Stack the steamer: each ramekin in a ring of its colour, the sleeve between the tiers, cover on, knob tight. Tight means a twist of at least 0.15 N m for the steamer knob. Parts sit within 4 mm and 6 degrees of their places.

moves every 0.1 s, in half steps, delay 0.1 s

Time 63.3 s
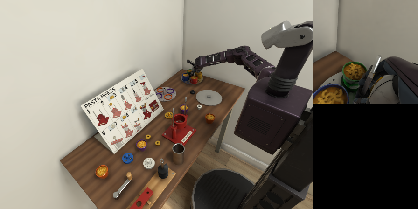C541 R559669539464591522552499586023t513522605i520556605m506559604r491536547l482534543e615606471

Ri500501500r501497503l500499503
Ri500501500r500498505l501498503
Rt500500499r500499503l501499504
Rr500500502
Rr500500502l500500503
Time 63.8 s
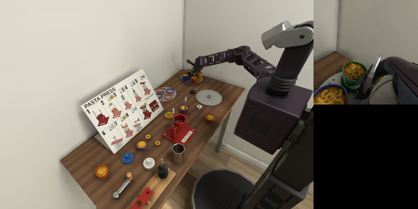C541 R559669539464591522552499586024t513521604i520557605m506558605r492534552l482533548e615606471

hold
R500494497t500500501r500500502
R500478497r500500502
R499456496t500496500i500505500m499504500
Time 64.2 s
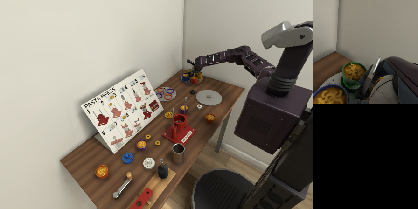C541 R559667539464591522552499586025t513520605i520557605m506558605r492534554l482533550e615605471

R499428496t500496500
R499408498500498500500
R500406500499496498500
R498418497498492497500
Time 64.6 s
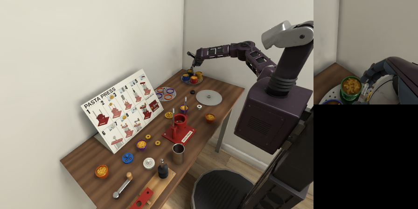C541 R559650539464591521550500586033t512517605i520562605m505562605r492534555l482533550e619598471

R491444494496488495500
R482472489498484494500
R459494476497478492500
R437512463496472488500
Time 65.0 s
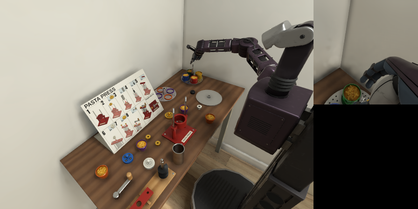C541 R555643536466593515539500592033t512517605i520562605m505562605r492534555l482533550e617595471

R424524455496468485500e451504494
R417530450496466485500e446504491
R416530445498466487500e444510492
R416530445498468487500e442512489
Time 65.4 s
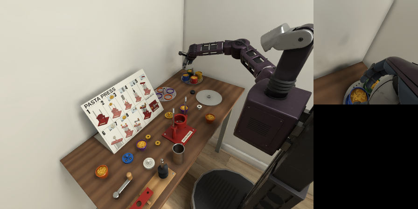C541 R537649526474597505515499599033t512517605i520562605m505562605r492534555l482533550e605596469

R417528443498468487500e439514486
R419524439499466486500e438514484
R419522436502466486500e440512480
R421516435502466486500e439508476
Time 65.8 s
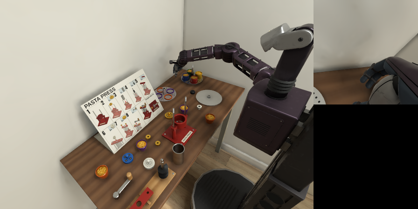C541 R520655513485599499490499600033t512517605i520562605m505562605r492534555l482533550e592599465

R423512431502466486500e440508473
R429510433503468488500e442510473
R440508440503470488500e454506472
R455506454504474489500
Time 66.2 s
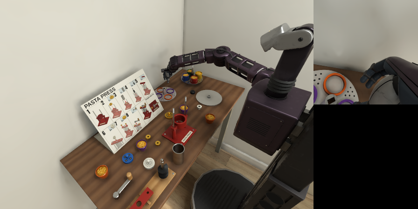C541 R505658499495600498466500594033t512517605i520562605m505562605r492534555l482533550e580600459

R473508470504478492500
R489508486502484496500
hold
R500500497502498499500
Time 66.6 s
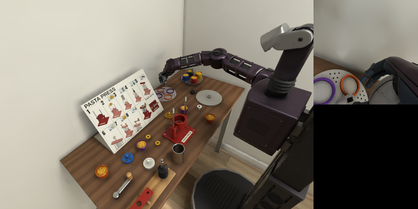C541 R501660495500600500455500589033t512517605i520562605m505562605r492534555l482533550e577601458

hold
hold
R502512496
R505528496
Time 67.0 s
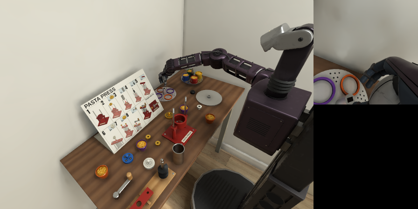C541 R501661495500600501455500589033t512517605i520562605m505562605r492534555l482533550e577602458

R503544498
R502552499t500506500i500496500m500495500
R500546497
R500532497t500506500i500496500m500495500
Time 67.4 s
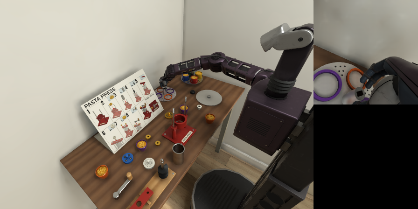C541 R502671495500600500455500589026t512520605i520560605m505558605r492534555l482533550e576608457

R500516497t500505500i500496500m500495500
R500504497t500504500i500496500m500495500
Rt500504500i500496500m500495500
Rt500499500i500496501m500499500
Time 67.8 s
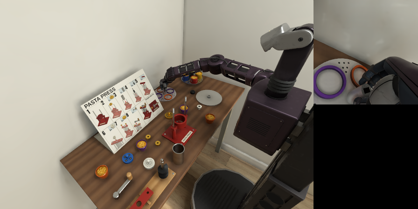C541 R502673495500600501455500589018t513524605i520555605m505554606r492534555l482533550e576610457

Ri500496500
Ri500495500
Rt500505499i499497499m500497499
Rt501513496i498494498m500493497r500500499l500500499
R502496499t502520494i498491497m500491496r500500497l501500498
R507480502t501516495i499492497m500492497
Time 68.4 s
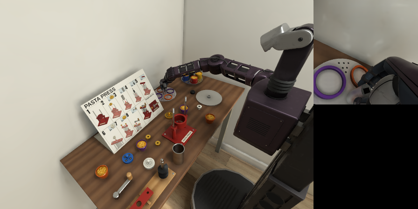C541 R502673495500600501455500589015t513525604i520552605m505553605r492534555l482533549e576610457

R514458509l501500498
R528436521t501516495i498491497m500492497r500500498l501500498e532456519
R543422530500502500500t502519494i498490497m500490496r500500498e542448523
R554420539500506500500t502521492i498489496m500489495r500500498l500500498e552450523
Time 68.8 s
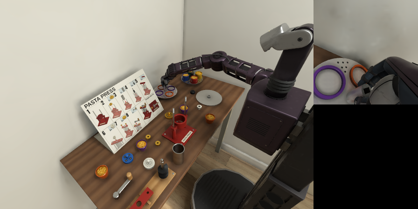C541 R506664499500600501455499589014t512525604i520552605m505553606r492534552l483533547e582601461

R558424544500510500500r500500498l500500498
R559428548500514500500r500500498
R560430550500518500500r500501498l500501498
R564434552500522500500
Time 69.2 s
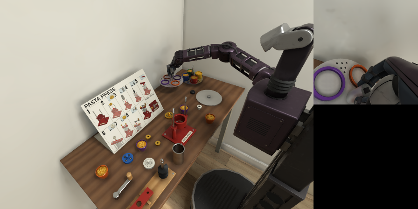C541 R521646511500600501465499594014t512526604i521551605m506553605r492534549l482533544e593594465

R567438552500524500500
R571446554500522500500e532478506
R575458556500522500500t503520493r500501499l500501499e529482506
R578478557500522500500
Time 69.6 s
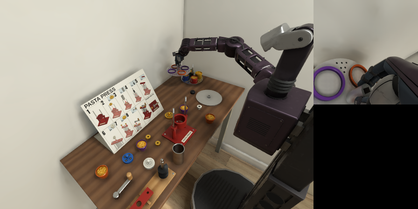C541 R536636524499600500481500598014t512525604i521551605m506552605r492535548l482534543e600589467

R582494556502518499500
R583504553502512499500
R582506549502508499500i498490496r499501499
R564506535
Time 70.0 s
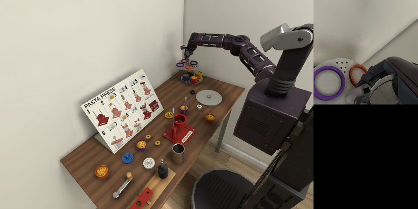C541 R552636535500600500491500600014t512525604i521551605m506552605r492535547l482535543e609591469

R541502522
R519500508
R504498499
hold
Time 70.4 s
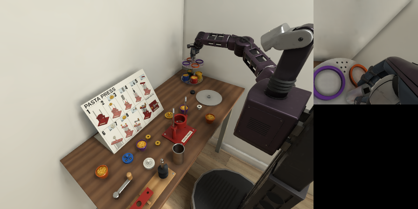C541 R560637540500600500492500600014t512525604i521551605m506552605r491536547l482535543e612593470

hold
R500498497499502498500
R500502497498504497500
R500504497499504498500
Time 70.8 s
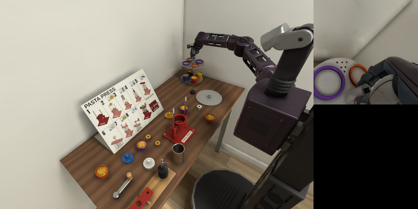C541 R560638540501600500493500600014t512525604i521551605m506552605r491536547l482535543e611593470

R500506497t504521493
R500508497500502500500
R500506497e494498499
R499504496
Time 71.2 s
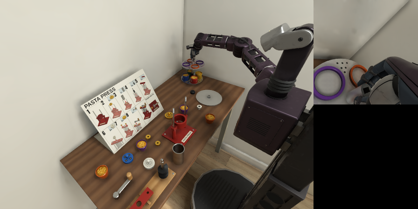C541 R560640540501600499495501600014t513525605i521551605m506552605r491536547l482535543e610593470

R499498496
hold
hold
R500508497
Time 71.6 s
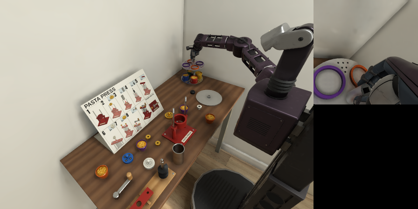C541 R560641540502600499495501600014t514525605i521551605m506552605r491536547l482535543e610593470

R500524497
R500534497
R500538497
R499538498
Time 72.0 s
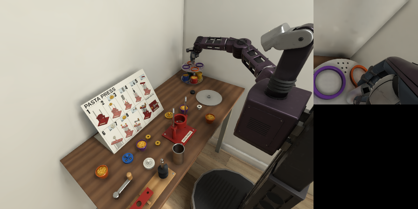C541 R560647540502600499495501600014t513525605i521551605m506552605r491536547l482535543e610597470

R498540497
R499534498t502521492i498491497
R499528498
R499518498
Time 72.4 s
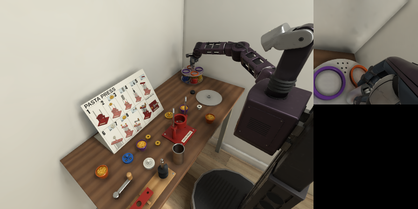C541 R560655540502600499495501600014t513525605i521551605m506552605r491536547l482535543e610601471

R499512498
R499504498
hold
hold
